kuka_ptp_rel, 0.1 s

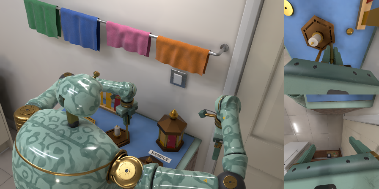R joints 129 76 -99 104 -132 140 -127, 410 -434 273, 0 -1 -100, 98 20 0, 110. L joints 95 19 -91 90 121 -106 0, 494 54 98, 0 0 -100, 97 -25 0, 11. Torso joints 316. Base. Camera -446 -561 1119, 70 39 -60, 52 -86 4

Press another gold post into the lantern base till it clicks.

L: PTP_REL {A1 -0.44, A2 -0.03, A3 -0.10, A4 -0.01, A5 -0.57, A6 0.33, A7 -0.11}
L: GRIP(0.0)
